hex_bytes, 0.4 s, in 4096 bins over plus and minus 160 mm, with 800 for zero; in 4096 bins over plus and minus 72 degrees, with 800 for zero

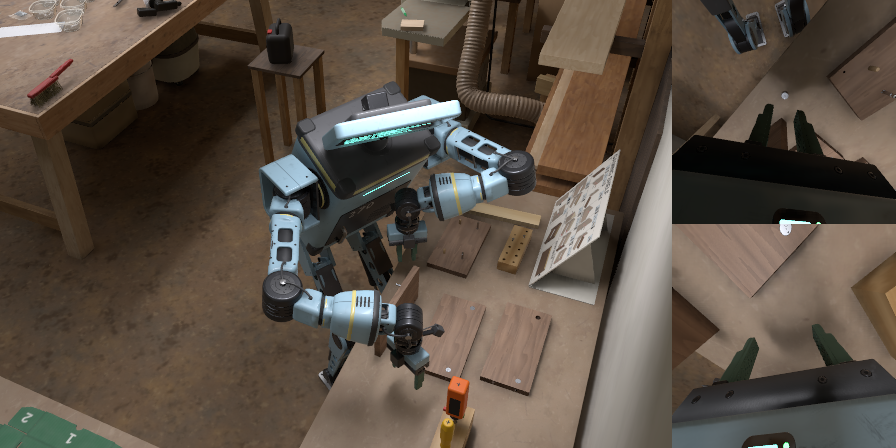R 111 1456 998, 1 100 0, 59 0 -81, 76. L 139 1428 1392, 1 100 0, 100 -1 10, 30. Base. Camera 2312, -3 68 73, 100 5 0

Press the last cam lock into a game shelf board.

8008008008008008004F87F98018338008017C7BA2802801802
